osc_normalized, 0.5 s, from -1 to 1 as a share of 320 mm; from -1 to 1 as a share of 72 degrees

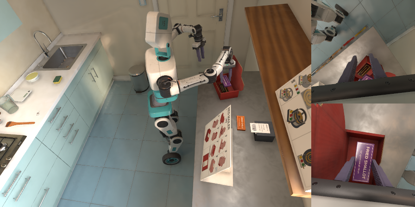R 541 -9 117, 0 -21 -98, -100 -1 0, 54. L 386 192 226, 10 -14 -98, 71 71 -3, 40. Base. Camera 66 -1202 1279, -8 67 -73, 98 -7 -17

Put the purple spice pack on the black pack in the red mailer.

[0.000, 0.000, -0.204, 0.000, 0.000, 0.000, 0.21, 0.000, 0.000, 0.000, 0.000, 0.000, 0.000, 0.38, 0.000, 0.000, 0.000]
